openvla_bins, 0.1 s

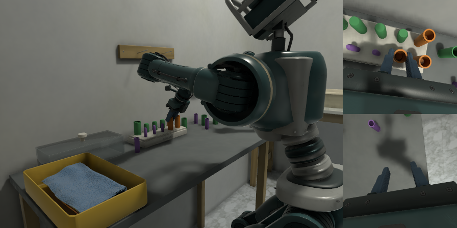R 349 -88 1216, -16 92 36, 69 -16 71, 47. L -5 23 1149, -39 74 55, 68 -16 71, 27. Base. Camera 345, -2 -98 -20

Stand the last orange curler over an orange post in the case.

128 128 128 128 128 128 110 128 128 128 128 128 128 98 128 128 128
